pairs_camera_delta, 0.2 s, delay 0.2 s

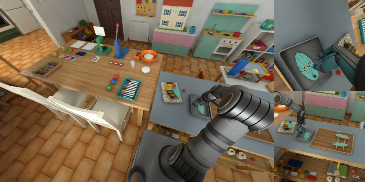R 476 107 698, 56 35 75, -83 26 50, 12, tips 13 27 104, 18 52 105, 4 52 105. Base. Camera 671, 0 -60 -80

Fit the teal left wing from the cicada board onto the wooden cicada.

position x=+13 y=-23 z=-19 rotation rx=+0.0 ry=-2.6 rz=+14.8 grip=+45 thumb thumb_x=+0 thumb_y=-25 thumb_z=+0 index index_x=+0 index_y=+25 index_z=+0 middle middle_x=+0 middle_y=+25 middle_z=+0
